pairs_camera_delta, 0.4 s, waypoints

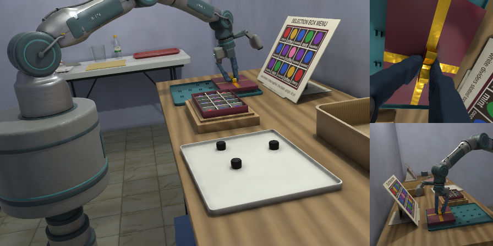R 214 -191 1460, 28 90 34, 96 -30 1, 19. Base. Camera 376, -11 -94 -33

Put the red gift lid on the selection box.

position x=-21 y=-46 z=-66 rotation rx=+0.4 ry=+0.0 rz=-0.2 grip=-19 | base forward=+0 left=+0 turn_left=+0.0
